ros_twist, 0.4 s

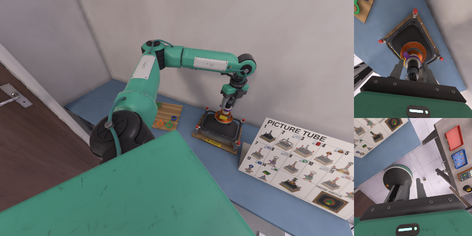R 454 -292 339, 1 0 -100, 17 -99 0, 18. L 569 335 233, 0 0 -100, 97 -26 0, 51. Base. Head 59 47. Camera 96 68 643, 35 59 -73, 86 -52 0

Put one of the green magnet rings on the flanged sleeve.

right_twist: {linear: {x: 0.000, y: 0.000, z: 0.000}, angular: {x: 0.00, y: 0.00, z: 0.00}}
right_gripper: {position: 0.018}
left_twist: {linear: {x: 0.001, y: 0.002, z: 0.025}, angular: {x: 0.00, y: 0.00, z: 0.00}}
left_gripper: {position: 0.051}
cmd_vel: {linear: {x: 0.000, y: 0.000}, angular: {z: 0.000}}
head: {pan: 0.00, tilt: 0.00}
